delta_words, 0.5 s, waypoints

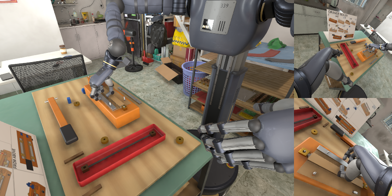R -197 366 573, 0 100 0, -78 0 -62, 10, tips 17 29 106, 18 64 108, 7 44 64, -10 43 57, -22 41 51. L 148 186 213, -19 57 80, 92 -18 34, 96, tips 15 12 123, 21 -106 124, 4 -106 125, -13 -107 122, -28 -104 102. Base. Camera 441, -2 54 84, 100 3 0

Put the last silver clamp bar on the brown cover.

R right 59 up 22 away 80 tipleft 1 open 5t500497500i499504499m499499510r500497508l500499506 L right 0 B500500500
